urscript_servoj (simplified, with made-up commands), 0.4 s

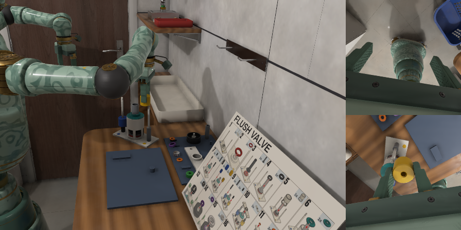R joints 101 66 -79 101 140 -129 -42, 468 -375 202, 0 0 -100, -83 -56 0, 37. L joints 122 38 -106 108 -104 101 -145, 456 162 201, 0 0 -100, 0 -100 0, 110. Torso joints 315. Base. Camera -232 -1150 594, 68 61 -40, 68 -73 3
right: servoj([1.7550, 1.1503, -1.3859, 1.7638, 2.4429, -2.2481, -0.7311])
right: rq_move(170)
left: servoj([2.1255, 0.6657, -1.8544, 1.8816, -1.8097, 1.7562, -2.5310])
left: rq_move(0)
set_torso([0.315])
set_base([0.000, 0.000, 0.0000])

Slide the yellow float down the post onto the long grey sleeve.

right: servoj([1.7388, 1.0776, -1.3785, 1.6764, 2.4043, -2.2359, -0.7577])
right: rq_move(182)
set_base([0.000, 0.000, 0.0004])
